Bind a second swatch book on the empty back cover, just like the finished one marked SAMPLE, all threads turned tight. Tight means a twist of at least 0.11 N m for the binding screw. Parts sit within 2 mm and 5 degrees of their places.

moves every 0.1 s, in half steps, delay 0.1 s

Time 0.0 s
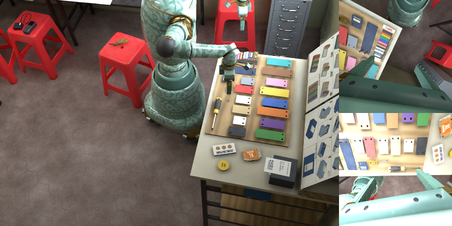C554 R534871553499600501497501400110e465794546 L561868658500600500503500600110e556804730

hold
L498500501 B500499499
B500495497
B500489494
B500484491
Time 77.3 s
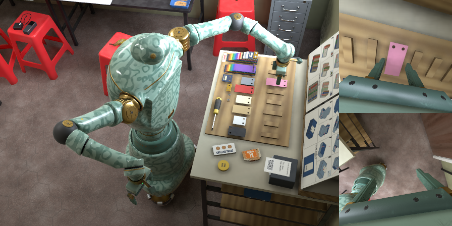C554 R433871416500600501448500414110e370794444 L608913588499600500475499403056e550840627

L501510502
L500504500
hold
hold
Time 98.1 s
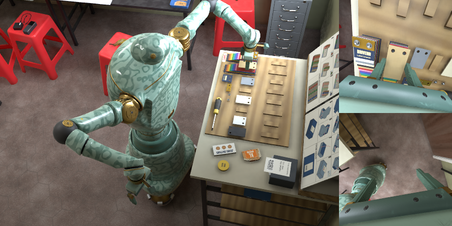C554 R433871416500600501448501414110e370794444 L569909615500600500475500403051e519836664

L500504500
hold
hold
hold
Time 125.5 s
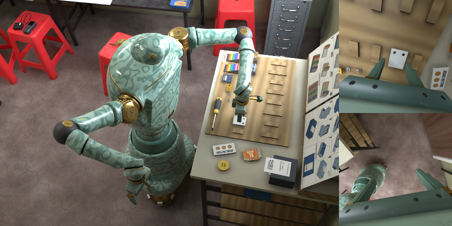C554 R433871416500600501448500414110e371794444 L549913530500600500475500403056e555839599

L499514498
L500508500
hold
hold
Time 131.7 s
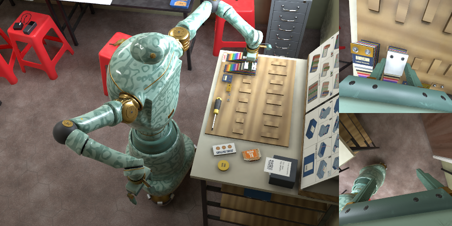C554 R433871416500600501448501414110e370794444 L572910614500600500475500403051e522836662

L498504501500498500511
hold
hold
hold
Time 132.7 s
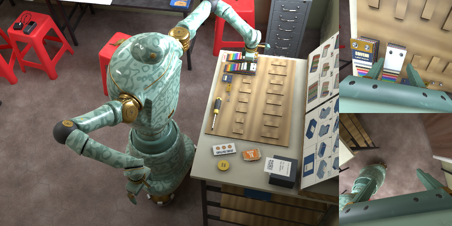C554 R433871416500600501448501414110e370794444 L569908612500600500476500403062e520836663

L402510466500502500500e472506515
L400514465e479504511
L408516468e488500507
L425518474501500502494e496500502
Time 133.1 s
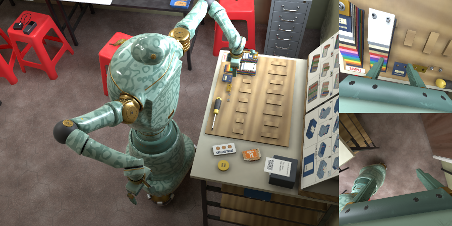C554 R433871416500600501448500414110e371794445 L546911604501600500475500403062e514837667

L453520484e504502498
L477520492
L492516498498500501500
L497510499
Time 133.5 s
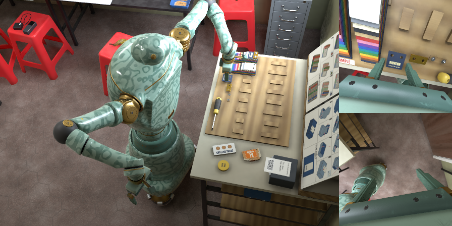C554 R433871416500600501448501414110e371794445 L540915602500600500475500403056e515837666

hold
hold
hold
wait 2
L500508500
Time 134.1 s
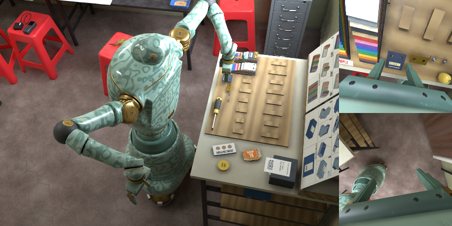C554 R433871416500600501448501414110e371794445 L540915602500600500475500403056e515837666

L500516500502500499500
L498516501
L501514502
L500510500
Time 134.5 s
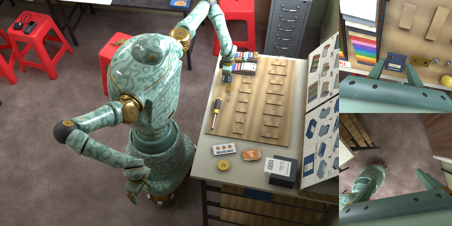C554 R433871416500600501448501414110e371794445 L540919602501600501475501403056e517837665

L500508500
hold
L498500501
L498498501500500500486
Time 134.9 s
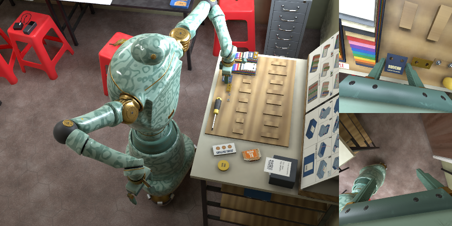C554 R433871416500600501448501414110e371794445 L540920602501600501475501403056e517838665

hold
hold
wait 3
L500486500
L505470502
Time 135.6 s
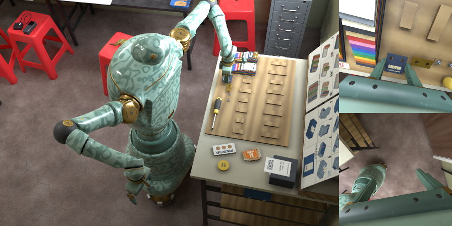C554 R433871416500600501448501414110e371794445 L540920602501600501475501403051e517837665

L527456508
L550448517
L571460523
L586478529
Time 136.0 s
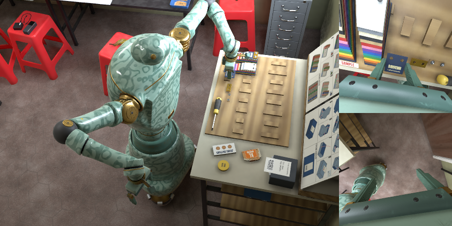C554 R433871416500600501448501414110e371794445 L547910604501600500475500403051e515836666

L593484530500500500500
L590486529
L575488526
L560490520499500498500
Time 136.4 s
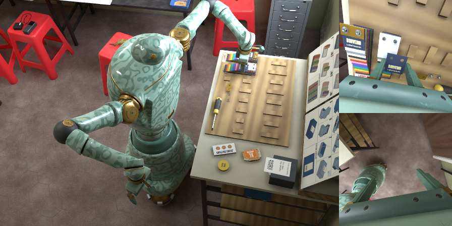C554 R433871416500600501448501414110e371794445 L566907611500600500475500403051e520836663

L538500512
L520508508
L507508505
L501506502
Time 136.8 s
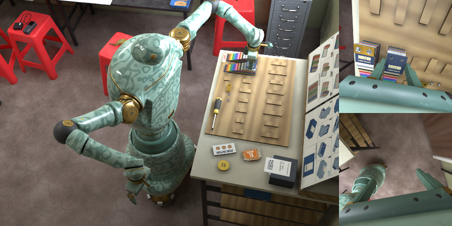C554 R433871416500600501448501414110e371794445 L573907613500600500475500403051e522837662

L500504500
hold
hold
hold
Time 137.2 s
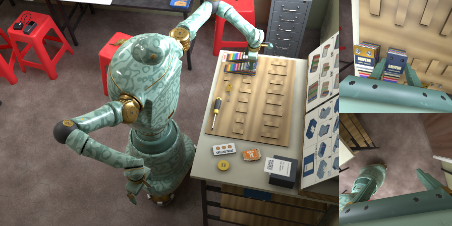C554 R433871416500600501448501414110e371794445 L574908613500600500475500403051e522837662

hold
L496500500
L496502500
hold
L498504501
hold
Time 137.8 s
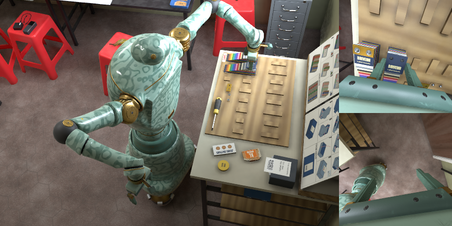C554 R433871416500600501448501414110e371794445 L573908613500600500475500403051e522837662

L500504500
hold
L500504500
hold
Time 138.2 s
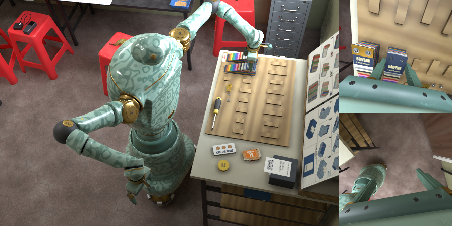C554 R433871416500600501448501414110e371794445 L573909613500600500475500403051e522837662

hold
hold
L500500500
L500502500500500500511
hold
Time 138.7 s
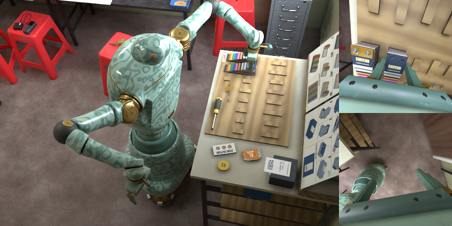C554 R433871416500600501448501414110e371794445 L573910613500600500475500403053e522837662

hold
hold
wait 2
L495484498
L485474490
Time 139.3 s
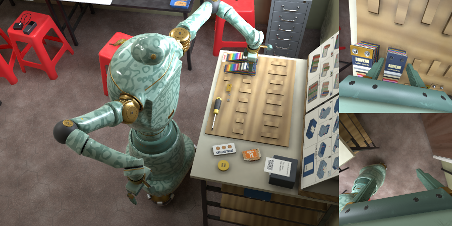C554 R433871416500600501448501414110e371794445 L573910613500600500475500403062e522837662

L462482468
L438496447500500500494
L423506437
L419512432
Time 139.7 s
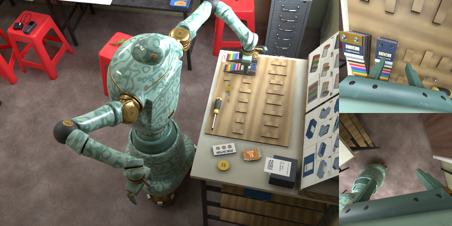C554 R433871416500600501448500414110e371794445 L564907605501600500475500403056e521837663

L418514431
L421516433
L433516443
L447518456
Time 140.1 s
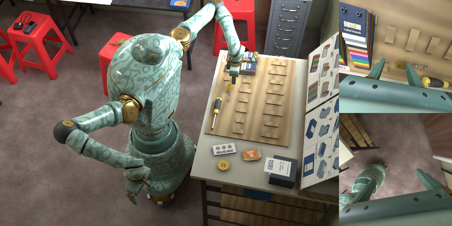C554 R433871416500600501448500414110e371794445 L545911589501600500475500403056e528839657

L467518472
L483520489
L494514497
L499508498
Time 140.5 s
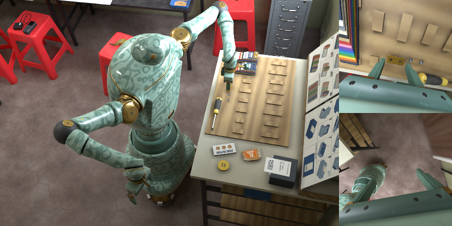C554 R433871416500600501448501414110e371794445 L540914585501600500475500403056e531841655

L500504500
hold
hold
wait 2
L498506501
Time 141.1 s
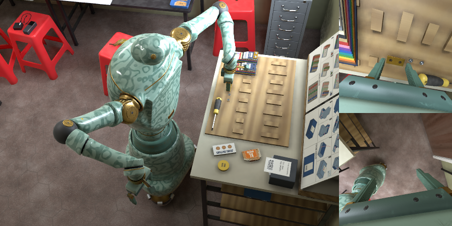C554 R433871416500600501448501414110e371794445 L540915585500600500475500403056e531841654

L498514501502500499500
L501516502
L501516502
L498512501
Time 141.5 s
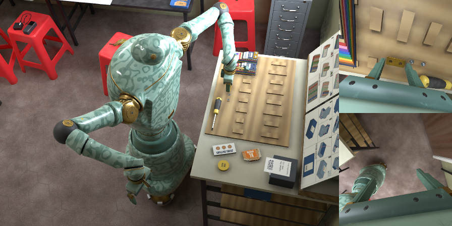C554 R433871416500600501448501414110e371794445 L540918585501600501475501403056e532842654

L498506501
L500502500
hold
hold
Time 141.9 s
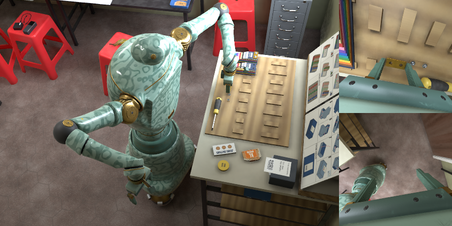C554 R433871416500600501448501414110e371794445 L540919585501600500475501403056e532843653

L500500500500500500486
hold
hold
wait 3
L502482504
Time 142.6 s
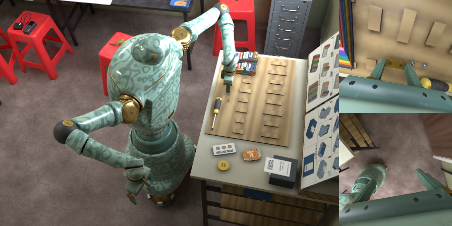C554 R433871416500600501448501414110e371794445 L540920585501600500475501403051e532843653

L512466510
L537462528
L567464548
L582468560
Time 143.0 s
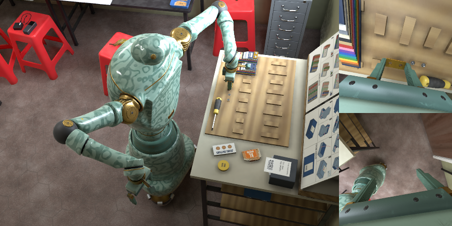C554 R433871416500600501448501414110e371794445 L546913589501600500475501403051e527839658

L586472563
L589474564500500500500
L588474562
L578480556
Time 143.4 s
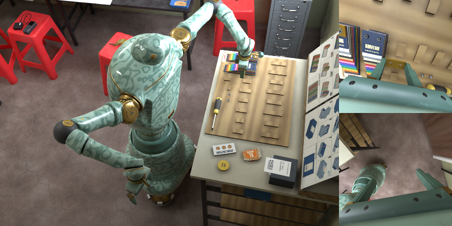C554 R433871416500600501448501414110e371794445 L565907603500600500475500403051e524837661

L565486549
L544500531
L521514514
L507516505
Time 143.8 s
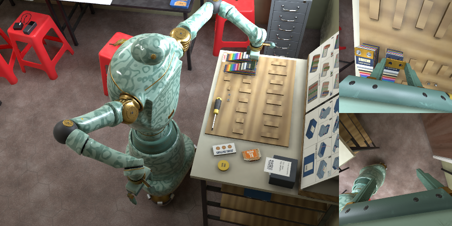C554 R433871416500600501448501414110e371794445 L577905612500600500475500403051e525837660

L501508502
hold
hold
hold
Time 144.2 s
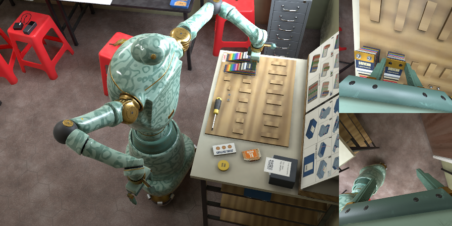C554 R433871416500600501448501414110e371794445 L578907612500600500475500403051e525837660

L500500500
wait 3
L496500500
hold
L496502500498500501500
hold
